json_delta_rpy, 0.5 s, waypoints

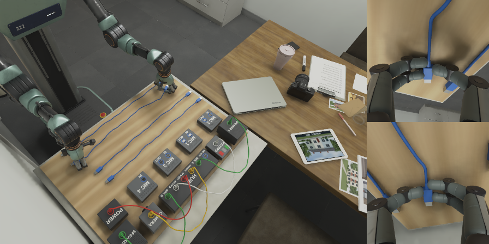R 607 -247 10, -3 -12 -99, 97 -24 0, 8, tips 0 -14 128, 12 8 129, -12 13 129. L 593 311 10, -4 12 -99, -94 -35 0, 7, tips 0 14 129, 12 -8 129, -12 -12 130. Base. Camera 1153 -300 1006, -30 44 -84, 75 66 8

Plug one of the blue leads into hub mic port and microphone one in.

{"right": {"position": {"x": -0.2, "y": 3.3, "z": 21.2}, "rotation": {"roll": 0.5, "pitch": -0.3, "yaw": -1.0}, "grip": 0.00, "thumb": {"thumb_x": 0.0, "thumb_y": 12.0, "thumb_z": -6.9}, "index": {"index_x": 0.0, "index_y": -10.0, "index_z": -4.5}, "middle": {"middle_x": 0.0, "middle_y": -9.2, "middle_z": -4.4}}, "left": {"position": {"x": -0.4, "y": -3.2, "z": 20.9}, "rotation": {"roll": 0.0, "pitch": -0.3, "yaw": 1.0}, "grip": 0.00, "thumb": {"thumb_x": 0.0, "thumb_y": -12.0, "thumb_z": -7.4}, "index": {"index_x": 0.0, "index_y": 9.7, "index_z": -5.2}, "middle": {"middle_x": 0.0, "middle_y": 10.5, "middle_z": -5.6}}, "base": {"forward": 0.2, "left": 0.0, "turn_left": 0.0}}
